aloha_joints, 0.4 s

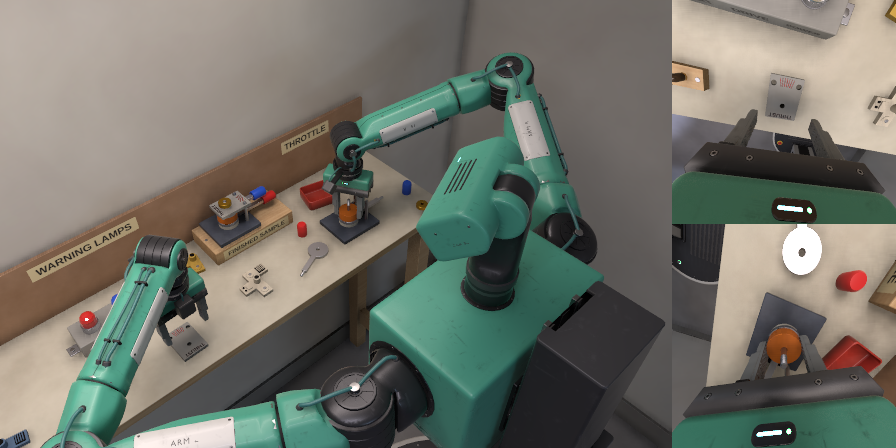R joints 114 37 -118 106 -75 73 121, 564 -172 49, 0 0 -100, 86 51 0, 47. L joints 85 63 -77 115 92 -98 55, 514 316 68, 1 -1 -100, 4 -100 1, 76. Torso joints 557. Base. Camera -247 549 1041, 55 -46 -69, -66 -75 -2
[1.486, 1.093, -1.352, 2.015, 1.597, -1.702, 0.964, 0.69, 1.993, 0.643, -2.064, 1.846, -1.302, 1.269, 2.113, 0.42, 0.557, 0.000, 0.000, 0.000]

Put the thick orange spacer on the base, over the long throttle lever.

[1.486, 1.093, -1.352, 2.016, 1.598, -1.703, 0.965, 0.69, 1.994, 0.644, -2.063, 1.846, -1.300, 1.271, 2.112, 0.58, 0.557, 0.000, 0.000, 0.000]
